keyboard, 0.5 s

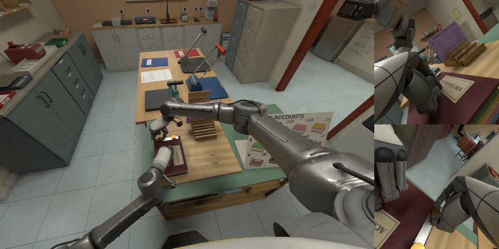R -153 661 481, 0 100 -1, -95 0 -32, 8, tips 16 34 133, 18 69 134, 7 47 68, -11 46 60. L -79 672 393, 14 82 56, -20 57 -79, 0, tips 22 -48 87, 18 -52 135, 7 -47 80, -11 -43 71. Base. Head -10 48. Camera 1603, 0 74 67, 100 0 0

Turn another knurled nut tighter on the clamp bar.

R> w1 e17 x8 thumb 3 14 -6 index 3 -14 -6
